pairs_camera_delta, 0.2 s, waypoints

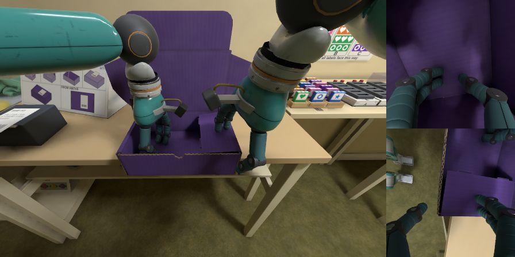R 79 34 289, -13 65 75, -20 -76 62, 86, tips 0 -51 146, 12 50 147, -12 55 146. L -94 44 373, 0 79 61, -26 59 -76, 25, tips 0 22 145, 12 -20 146, -12 -21 147. Base. Head 0 38. Camera 1043, 0 -79 -62

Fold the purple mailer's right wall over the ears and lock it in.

R: position x=-2 y=-4 z=+0 rotation rx=-7.5 ry=-0.9 rz=-4.5 grip=-19 thumb thumb_x=+0 thumb_y=+10 thumb_z=+0 index index_x=+0 index_y=-11 index_z=+0 middle middle_x=+0 middle_y=-14 middle_z=+1 | L: position x=-1 y=+9 z=+6 rotation rx=-0.9 ry=-0.1 rz=+0.5 grip=+13 thumb thumb_x=+0 thumb_y=+2 thumb_z=+1 index index_x=+0 index_y=-12 index_z=+3 middle middle_x=+0 middle_y=-10 middle_z=+3 | base forward=+0 left=+0 turn_left=+0.0
